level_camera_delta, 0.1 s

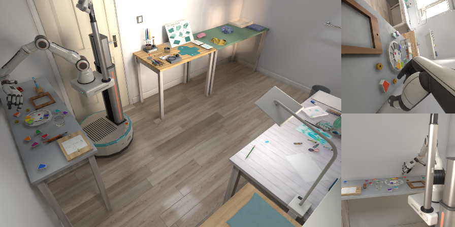R -1284 1120 1431, -17 82 -55, 95 -2 -32, 42, tips 21 23 177, 21 110 178, 8 62 105, -14 57 94, -31 56 84. Base. Camera 1196, 0 64 77, 100 0 0

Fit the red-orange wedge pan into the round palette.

R502525499500500500482t500514500i500489500m500500500r500500500l500500500 B500500500
